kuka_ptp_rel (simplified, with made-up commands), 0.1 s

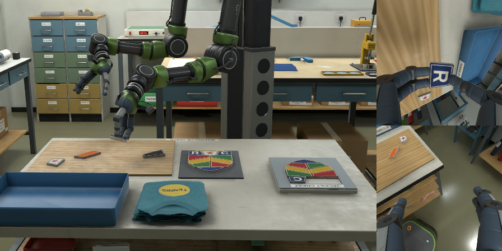R joints 11 0 99 56 -99 43, 542 -151 998, 54 36 -76, 52 -85 -3, 126, tips 0 -75 146, 12 74 147, -12 74 147. L joints 9 6 85 124 40 73, 630 394 957, 44 25 -86, 53 70 47, 30, tips 0 24 129, 12 -23 130, -12 -23 130. Torso joints 780. Base. Camera 1155 1859 1435, -45 -85 -27, -88 47 0

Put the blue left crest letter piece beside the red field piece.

L: PTP_REL {A1 3.35, A2 -0.53, A3 -0.34, A4 -3.59, A5 -4.10, A6 2.04}
L: GRIP(14.9)
